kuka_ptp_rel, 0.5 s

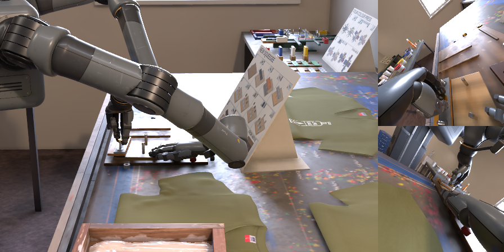R joints 61 46 -96 61 -29 73 54, 480 -103 -23, -17 25 -95, -53 79 30, 29, tips 58 103 74, 33 143 96, 6 153 101, -22 144 97. L joints 104 23 -114 100 -79 85 -1, 363 46 54, -1 0 -100, 1 -100 0, 15, tips 17 -31 123, 25 -62 124, 6 -63 124, -13 -42 57. Torso joints 695. Base. Camera -84 -1615 657, 35 88 -32, 93 -37 0

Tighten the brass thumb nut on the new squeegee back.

R: PTP_REL {A1 0.01, A2 -0.08, A3 0.00, A4 -0.20, A5 0.06, A6 0.15, A7 -0.04}
R: GRIP(13.8)
R: SET_middle({middle_x 0.0, middle_y -0.1, middle_z 1.1})
L: PTP_REL {A1 9.88, A2 0.83, A3 -3.53, A4 18.61, A5 -26.92, A6 -12.50, A7 -22.38}
L: GRIP(1.4)
L: SET_thumb({thumb_x -3.0, thumb_y 23.1, thumb_z 9.6})
L: SET_index({index_x 0.8, index_y -10.3, index_z 3.3})
L: SET_middle({middle_x 0.0, middle_y -11.6, middle_z 5.0})
L: SET_ring({ring_x -0.2, ring_y -1.4, ring_z -0.7})
